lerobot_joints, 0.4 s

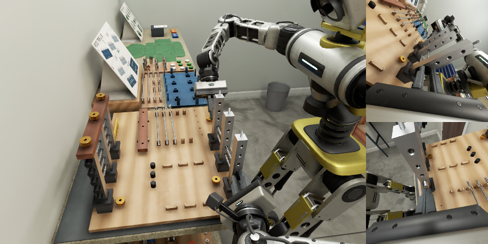R joints 91 62 -104 125 -68 41 -42, 351 -86 966, 0 71 -71, 100 0 0, 0. L joints 39 70 -60 97 -25 74 -58, 351 198 965, -18 -97 -19, -71 0 71, 14. Torso joints 421. Base. Camera 538 584 1419, -10 -82 -57, -99 12 -1
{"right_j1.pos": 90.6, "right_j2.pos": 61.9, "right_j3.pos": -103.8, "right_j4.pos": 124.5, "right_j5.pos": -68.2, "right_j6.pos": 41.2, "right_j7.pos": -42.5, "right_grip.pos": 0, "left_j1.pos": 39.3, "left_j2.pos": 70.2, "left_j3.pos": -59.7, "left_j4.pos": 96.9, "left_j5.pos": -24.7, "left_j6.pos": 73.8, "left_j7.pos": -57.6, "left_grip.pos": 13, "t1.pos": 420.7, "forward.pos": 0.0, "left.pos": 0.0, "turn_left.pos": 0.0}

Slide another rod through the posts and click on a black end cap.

{"right_j1.pos": 90.7, "right_j2.pos": 61.2, "right_j3.pos": -103.9, "right_j4.pos": 124.6, "right_j5.pos": -68.8, "right_j6.pos": 40.7, "right_j7.pos": -41.4, "right_grip.pos": 0, "left_j1.pos": 39.3, "left_j2.pos": 70.2, "left_j3.pos": -59.7, "left_j4.pos": 96.9, "left_j5.pos": -24.7, "left_j6.pos": 73.8, "left_j7.pos": -57.6, "left_grip.pos": 0, "t1.pos": 420.7, "forward.pos": 0.0, "left.pos": 0.0, "turn_left.pos": 0.0}
